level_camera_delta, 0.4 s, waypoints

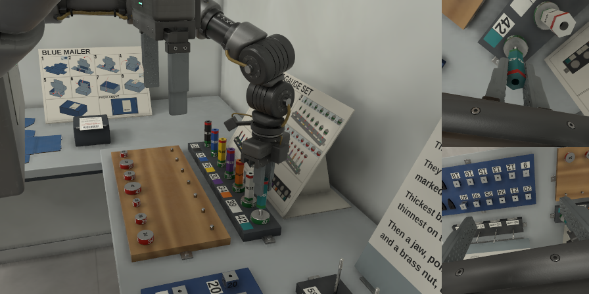R -69 154 512, 0 100 0, -40 0 92, 110. L 106 450 786, 0 100 0, 67 0 74, 20. Base. Camera 540, 1 41 91, 100 -3 0

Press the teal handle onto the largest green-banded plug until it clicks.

R500500500 L499511501500500500480 B500500500
